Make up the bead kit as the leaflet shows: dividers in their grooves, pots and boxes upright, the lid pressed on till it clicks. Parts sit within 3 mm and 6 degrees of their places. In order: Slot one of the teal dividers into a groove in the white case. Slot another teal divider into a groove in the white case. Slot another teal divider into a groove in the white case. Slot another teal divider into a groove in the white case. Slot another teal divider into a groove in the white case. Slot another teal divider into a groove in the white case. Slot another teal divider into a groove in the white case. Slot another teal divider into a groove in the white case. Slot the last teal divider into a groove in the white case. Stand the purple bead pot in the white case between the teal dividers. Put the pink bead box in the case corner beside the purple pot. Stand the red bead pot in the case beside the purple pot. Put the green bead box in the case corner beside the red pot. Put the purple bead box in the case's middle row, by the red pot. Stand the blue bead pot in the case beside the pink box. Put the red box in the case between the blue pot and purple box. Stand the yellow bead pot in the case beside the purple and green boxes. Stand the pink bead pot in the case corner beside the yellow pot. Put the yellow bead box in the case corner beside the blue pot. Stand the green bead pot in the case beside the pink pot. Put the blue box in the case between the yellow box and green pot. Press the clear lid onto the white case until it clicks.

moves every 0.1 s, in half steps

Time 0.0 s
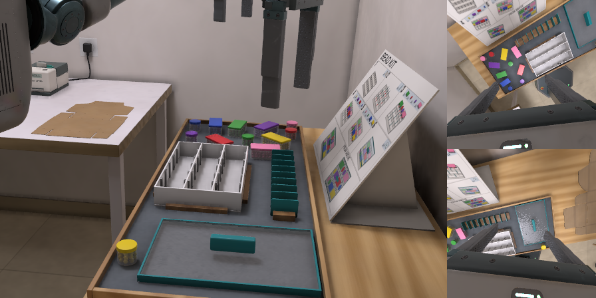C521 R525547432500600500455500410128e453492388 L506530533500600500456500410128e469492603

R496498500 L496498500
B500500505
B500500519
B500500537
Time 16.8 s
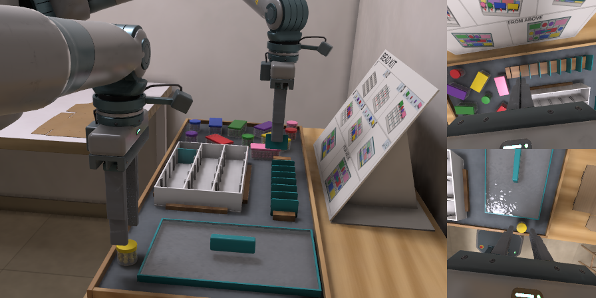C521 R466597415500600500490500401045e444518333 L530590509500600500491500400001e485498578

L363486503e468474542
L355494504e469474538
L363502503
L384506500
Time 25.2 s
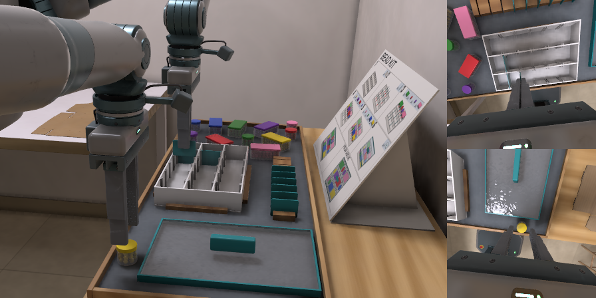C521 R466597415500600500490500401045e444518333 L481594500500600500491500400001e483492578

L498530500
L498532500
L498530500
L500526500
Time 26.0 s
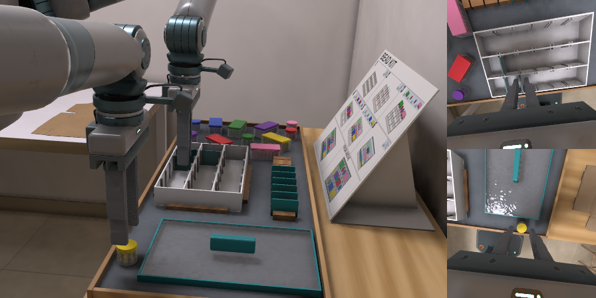C521 R466597415500600500490500401045e444518333 L482602500500600500491500400016e485497576

hold
L498496502
L498484502
L500468500
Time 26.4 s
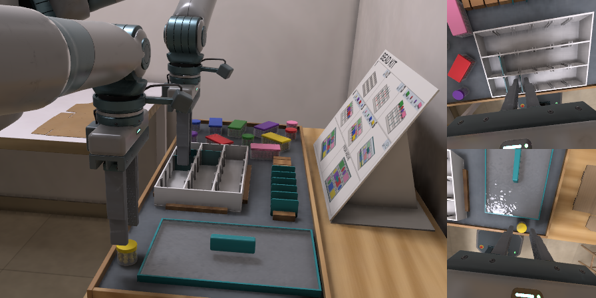C521 R466597415500600500490500401045e444518333 L481602500500600500491500400016e485496576

L510456499
L526454496
L561464493
L595474488e505498488
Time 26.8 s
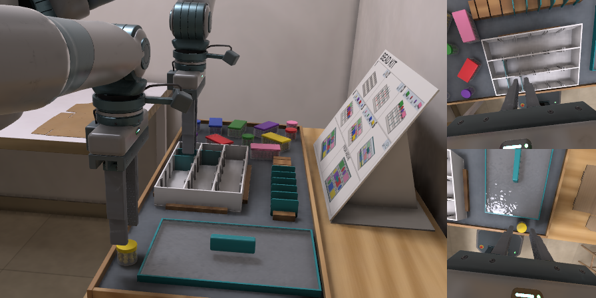C521 R466597415500600500490500401045e444518333 L486595500500600500491500400016e483493577

L628486483e514508475
L646494480e523516462
L654498479500500498500e528524454
L654498479
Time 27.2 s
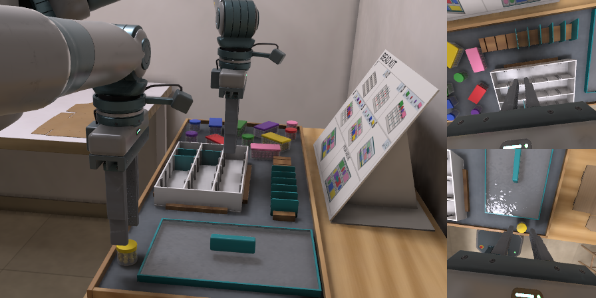C521 R466597415500600500490500401045e444518333 L506593497499600500491500400016e486495572

L640500482
L620502484
L585506489
L553510494
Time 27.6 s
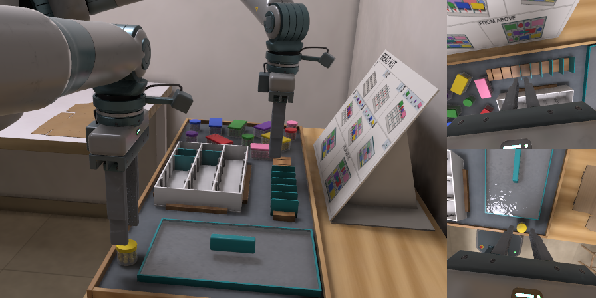C521 R466597415500600500490500401045e444518333 L531594493499600500491500400016e491500564

hold
L508504499
hold
hold
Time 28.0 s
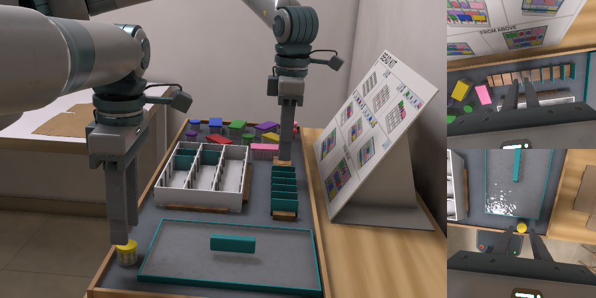C521 R466597415500600500490500401045e444518333 L534595493500600500491500400016e492502562

hold
L498510502
L498520502
L498532502e507516493
L498534502
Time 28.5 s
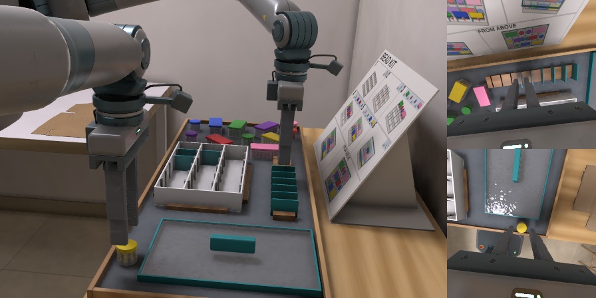C521 R466597415500600500490500401045e444518333 L534598493500600500491500400016e492503562

L498532502
L498526500
L498516500
hold
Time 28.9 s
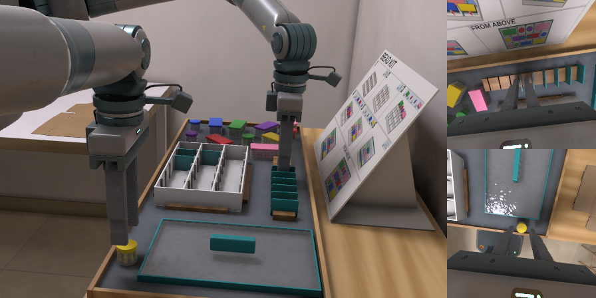C521 R466597415500600500490500401045e444518333 L534603493500600500491500400016e493505562

hold
hold
L498496502500500500484
hold
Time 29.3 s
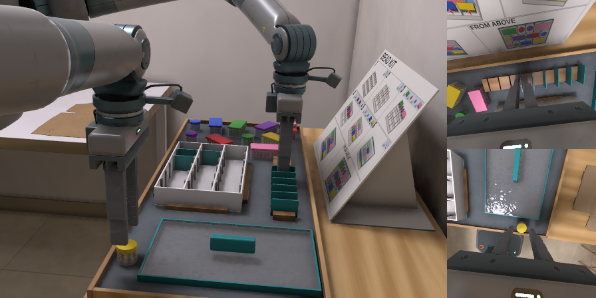C521 R466597415500600500490500401045e444518333 L534603493500600500491500400002e493506562

hold
L498498500
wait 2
L498492500
L498482500
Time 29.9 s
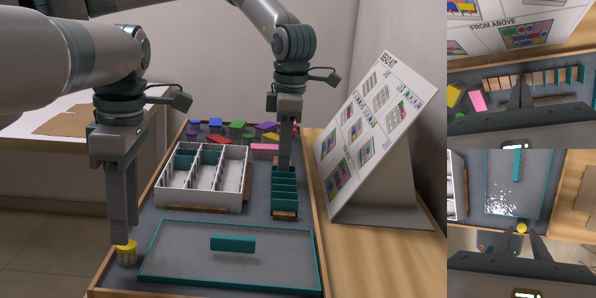C521 R466597415500600500490500401045e444518333 L534603493500600500491500400001e493505562

L498462500
L498442500
L488434503
L471438508
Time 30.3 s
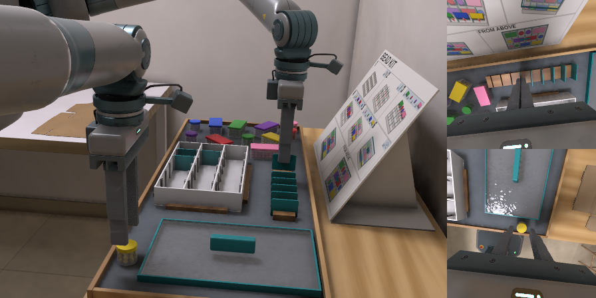C521 R466597415500600500490500401045e444518333 L534595493500600500491500400001e492502563

L443452511e480462526
L408468516e475464538
L388484521e472468544
L386496521e476480544
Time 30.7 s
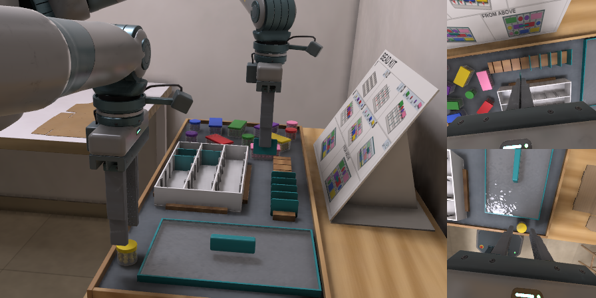C521 R466597415500600500490500401045e444518333 L521589495501600500491500400001e488495569

L404506518e483490533
L435514513
L463514507
hold
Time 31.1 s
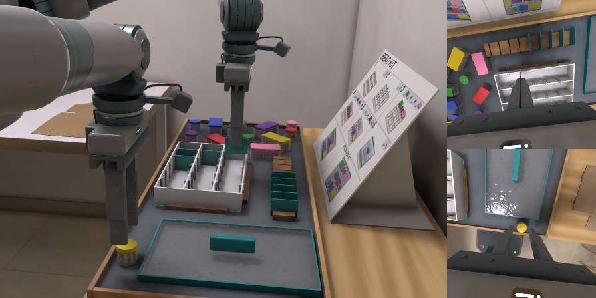C521 R466597415500600500490500401045e444518333 L509591498501600500491500400001e485493574

hold
hold
hold
L496502502
L496506502
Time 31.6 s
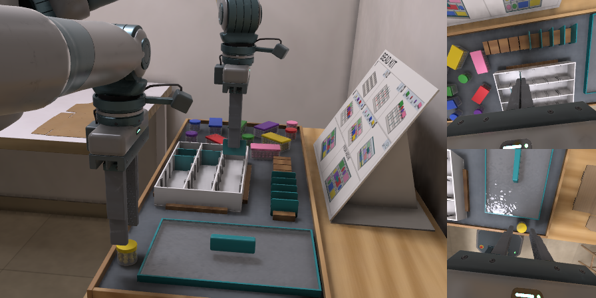C521 R466597415500600500490500401045e444518333 L508591498500600500491500400001e485494574

L498512502
L498516500
L498522500
L498528500
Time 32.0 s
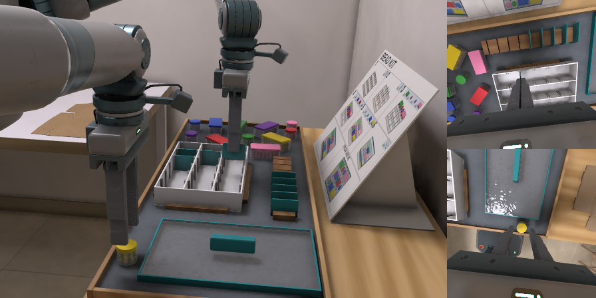C521 R466597415500600500490500401045e444518333 L508594498500600500491500400001e486495574

L498532502
L498532502
L498530500
L498526500
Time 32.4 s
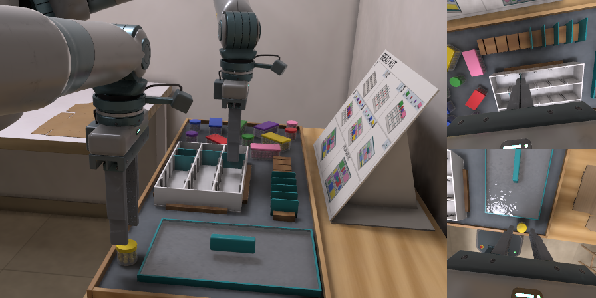C521 R466597415500600500490500401045e444518333 L508600498500600500491500400001e487499573

L498518500
L498510500500500500515
hold
hold
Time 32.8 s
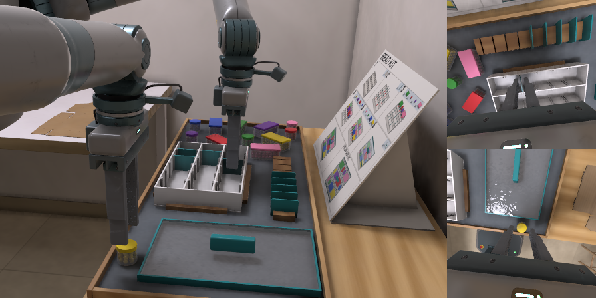C521 R466597415500600500490500401045e444518333 L508602498500600500491500400016e488500573

L500500502
L500496502e500496498
L498482502e496486500
L500464498
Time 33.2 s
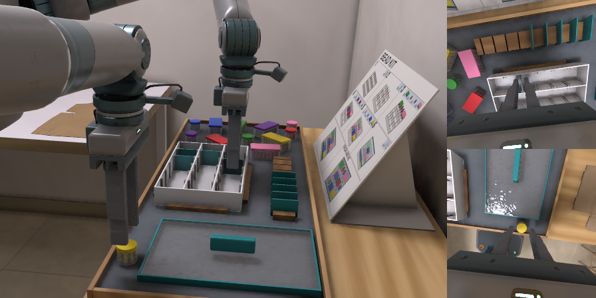C521 R466597415500600500490500401045e444518333 L508602498500600500491500400016e488499573

L511454493
L529452484
L565464469
L594476454
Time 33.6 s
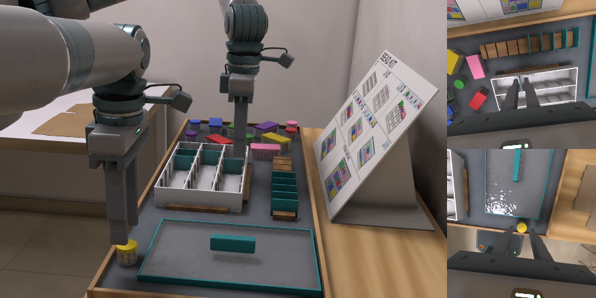C521 R466597415500600500490500401045e444518333 L513594495500600500491500400016e487496571

L609490445e533518420
L605498447
L580506460
L548510474
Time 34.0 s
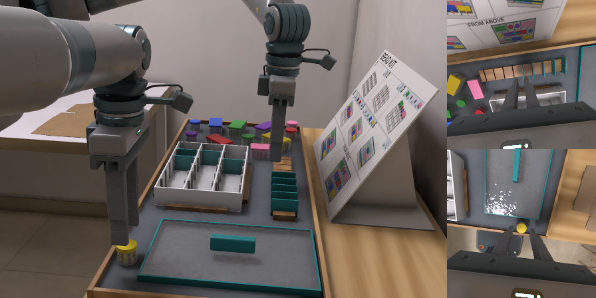C521 R466597414500600500490500401045e444518333 L530594487499600501491500400016e493500558

L523508488498500496500
hold
hold
hold
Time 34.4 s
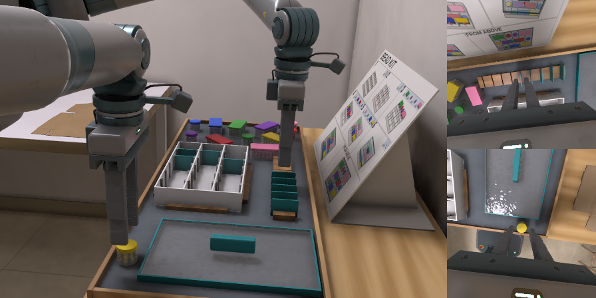C521 R466597415500600500490500401045e444518333 L533595485500600500491500400016e494501556

L500510502
L502520502
L500532502
L500534502
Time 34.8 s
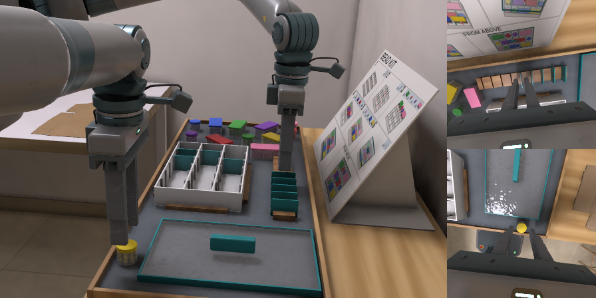C521 R466597415500600500490500401045e444518333 L534597485500600500490500400016e494503556

L498532502
L498526500
L498516500
L498506500500500500484
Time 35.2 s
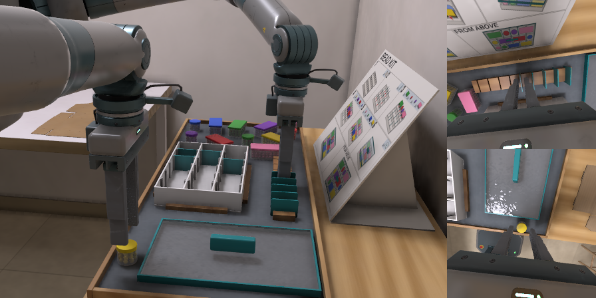C521 R466597415500600500490500401045e444518333 L534603485500600500490500400016e495506555

hold
hold
hold
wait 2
L498496502
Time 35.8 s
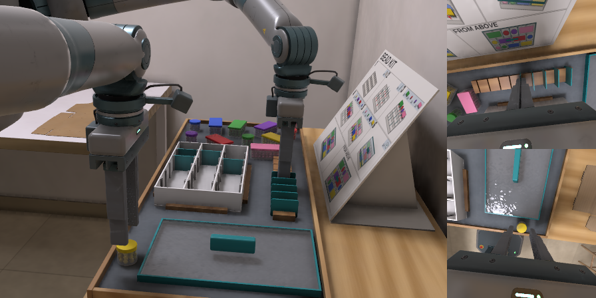C521 R466597415500600500490500401045e444518333 L534603485500600500490500400001e495506555

L498486502
L498474502
L498452500e494474498
L496438500
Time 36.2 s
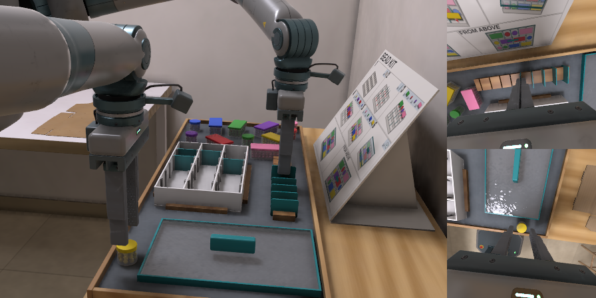C521 R466597415500600500490500401045e444518333 L534598485500600500491500400001e494504556

L480434502
L455444506
L419460509
L389474511e479462536
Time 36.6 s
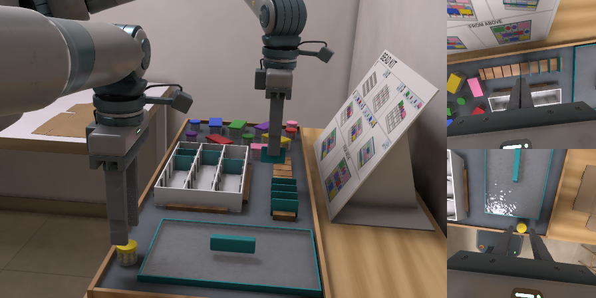C521 R466597415500600500490500401045e444518333 L525590486501600500490500400001e492497559

L364488513e477464538
L356496516e479470532
L366502515e482476527
L385506512
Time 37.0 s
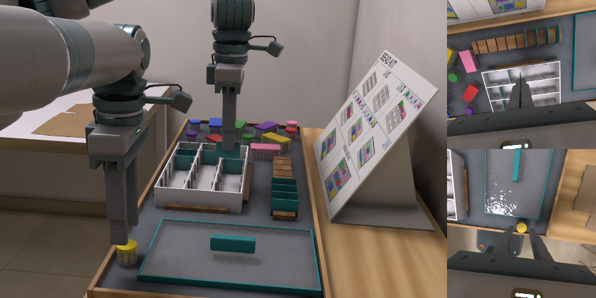C521 R466597415500600500490500401045e444518333 L502589488501600500490500400001e487491565

L419510509
L447514506
L476512504
hold
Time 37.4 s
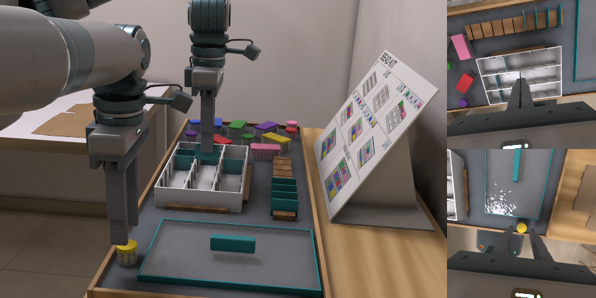C521 R466597415500600500490500401045e444518333 L494591489501600500490500400001e487490567

hold
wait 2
L498502500
L498506500
L498512500
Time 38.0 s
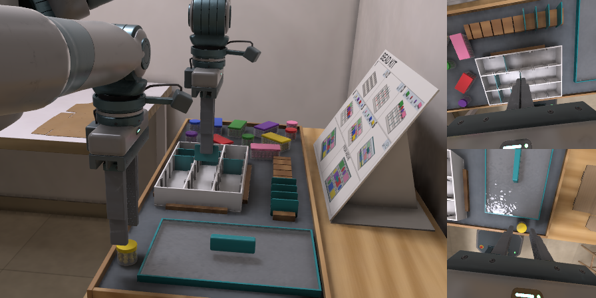C521 R466597415500600500490500401045e444518333 L494592489500600500490500400001e487491566

L498516502
L498522502
L498526502
L498530500
